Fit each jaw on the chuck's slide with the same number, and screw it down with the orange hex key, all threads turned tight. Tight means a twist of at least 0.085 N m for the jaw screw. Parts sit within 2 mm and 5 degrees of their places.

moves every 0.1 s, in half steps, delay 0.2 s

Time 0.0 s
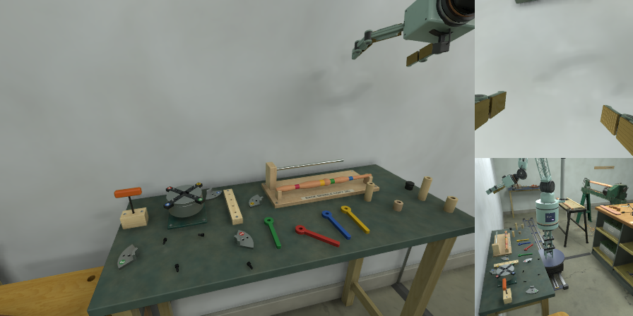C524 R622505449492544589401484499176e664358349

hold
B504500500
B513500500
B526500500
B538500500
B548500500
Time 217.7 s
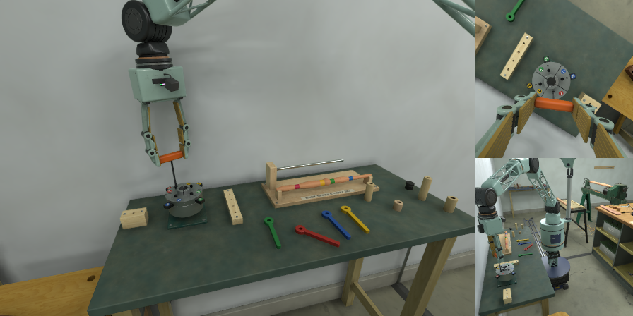C524 R451563404500600500417500445073e553445354

R500502502500546500500
R500502502500546500500
R500502500500546500500
R500502500500546500500
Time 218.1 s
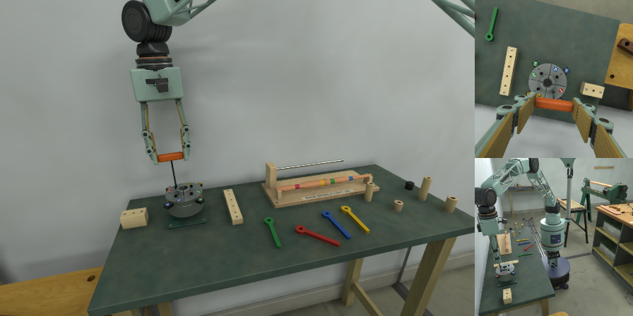C524 R451563404500600500403500477073e553445354

R500502500500548500500
R500502500500560500500
R500502500500572498500
R500502500500578500500
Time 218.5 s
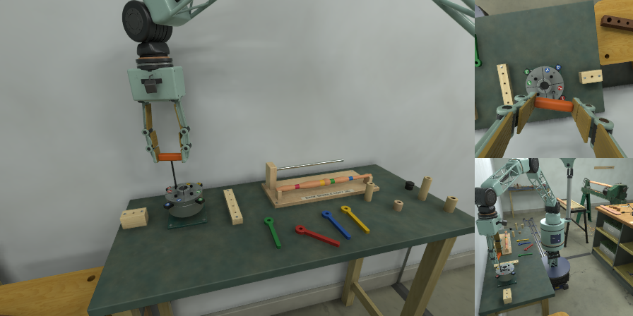C524 R451563404500600500401500514073e553445354

R500502500500580500500
R500502500500580500500
R500502502498580500500
R500502500500580500500
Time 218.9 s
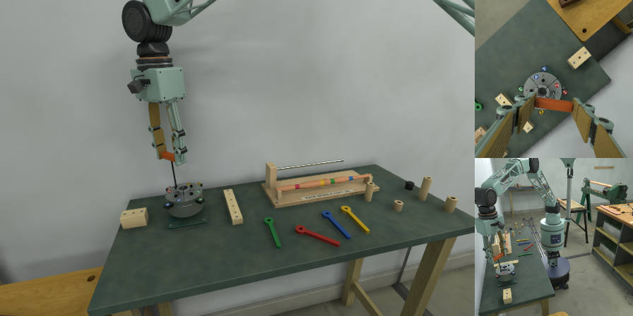C524 R451563404500600500425500567073e553445354

R502502500500580500500
R500502500500580500500
R500502500500580500500
R500502500500582500500
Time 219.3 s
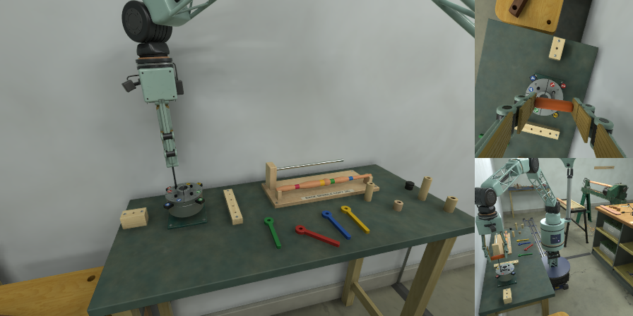C524 R451563404500600500477500597073e553445354

R500502500500580500500
R500502500500580500500
R500502500500580500500
R500502500500580500500
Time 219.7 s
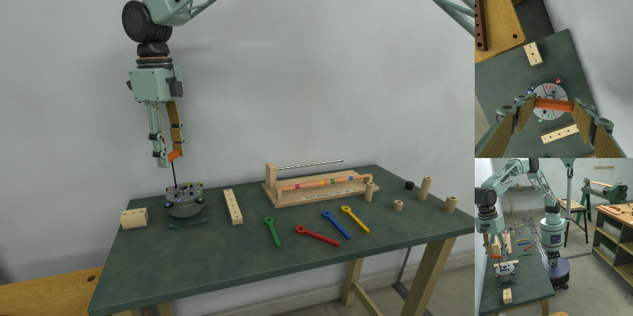C524 R451563404500600500536500593073e553445354

R500502500500580500500
R500502500500580500500
R500502500500580500500
R500502498500580500500
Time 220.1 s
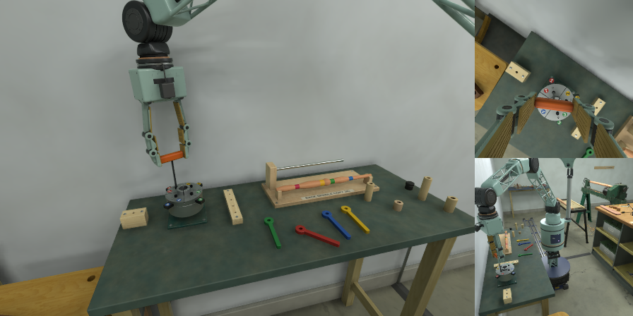C524 R451563404500600500583500556073e553445354

R500502500500580500500
R500502500500580500500
R500502500500580500500
R498502500500580500500
